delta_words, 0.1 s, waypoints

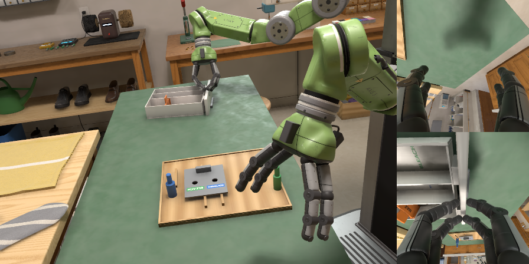R -30 476 1254, -3 89 -46, 100 -1 -9, 11, tips 18 -13 145, 18 14 146, -18 6 146, -18 -9 145. L 80 383 451, -42 87 -27, 54 0 -84, 126, tips 18 74 147, 18 -74 146, -18 -74 146, -18 74 147. Base. Camera 551, -6 46 88, 99 13 0

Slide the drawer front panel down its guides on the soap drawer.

R up 11 away 3 open 27t500483501i500515501m500521501r500482501 L right 0m500500500r500500499 B500500500
